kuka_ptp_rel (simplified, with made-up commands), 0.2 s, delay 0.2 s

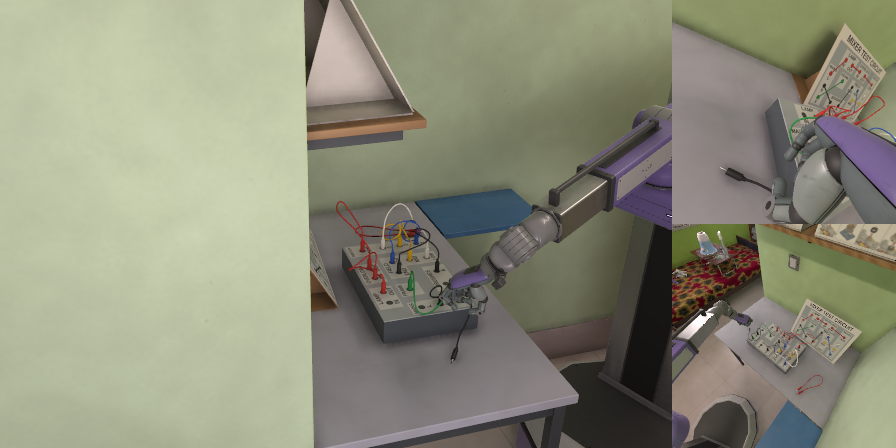R joints -4 81 168 -35 -71 75, 746 -38 912, -4 2 -100, 46 -89 -3, 9, tips 18 28 104, 18 68 106, 6 36 87, -9 31 79, -18 32 71. Torso joints 714. Base. Camera 1866 964 1928, -53 -71 -47, -80 60 0

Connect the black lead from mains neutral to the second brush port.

PTP_REL {A1 -0.16, A2 -1.83, A3 4.8, A4 -0.60, A5 1.37, A6 1.90}
GRIP(9.5)
